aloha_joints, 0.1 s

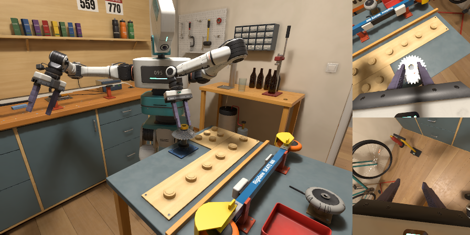R joints 89 83 -71 112 -108 91 -51, 476 -485 202, 43 -25 -87, -86 16 -48, 77. L joints 121 31 -110 140 -96 91 137, 364 176 134, 42 27 -86, 53 -85 -1, 42. Torso joints 362. Base. Camera 1165 279 481, -92 -16 -36, -17 99 0
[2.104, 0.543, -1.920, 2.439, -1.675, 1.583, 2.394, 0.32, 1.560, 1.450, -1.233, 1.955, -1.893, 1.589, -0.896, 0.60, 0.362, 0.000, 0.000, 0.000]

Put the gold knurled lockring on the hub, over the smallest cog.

[2.091, 0.534, -1.929, 2.439, -1.691, 1.582, 2.422, 0.25, 1.560, 1.450, -1.233, 1.955, -1.892, 1.588, -0.896, 0.60, 0.362, 0.000, 0.000, 0.000]
